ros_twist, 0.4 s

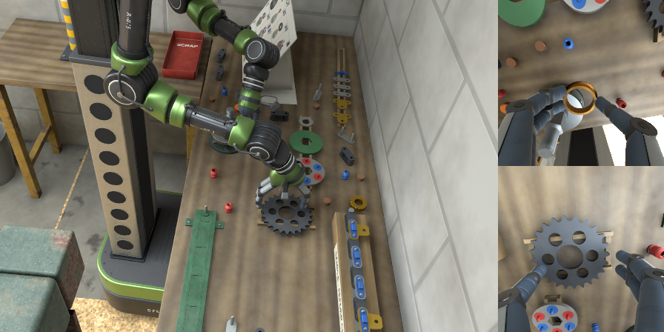R 409 -260 877, 0 0 -100, -100 -7 0, 102, tips 0 -60 146, 12 59 147, -12 59 147. L 284 -49 931, 0 0 -100, -25 -97 0, 40, tips 0 28 145, 12 -29 146, -12 -29 146. Base. Camera 341 -1113 1894, -2 69 -72, 99 12 8

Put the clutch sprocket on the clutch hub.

right_twist: {linear: {x: -0.001, y: 0.001, z: 0.001}, angular: {x: 0.00, y: 0.00, z: 0.00}}
right_gripper: {position: 0.102}
right_thumb: {thumb_x: 0.000, thumb_y: 0.000, thumb_z: 0.000}
right_index: {index_x: 0.000, index_y: 0.000, index_z: 0.000}
right_middle: {middle_x: 0.000, middle_y: 0.000, middle_z: 0.000}
left_twist: {linear: {x: -0.105, y: 0.108, z: 0.110}, angular: {x: 0.00, y: 0.00, z: -0.08}}
left_gripper: {position: 0.026}
left_thumb: {thumb_x: 0.000, thumb_y: 0.000, thumb_z: 0.000}
left_index: {index_x: 0.000, index_y: 0.000, index_z: 0.000}
left_middle: {middle_x: 0.000, middle_y: 0.000, middle_z: 0.000}
cmd_vel: {linear: {x: 0.000, y: 0.000}, angular: {z: 0.000}}
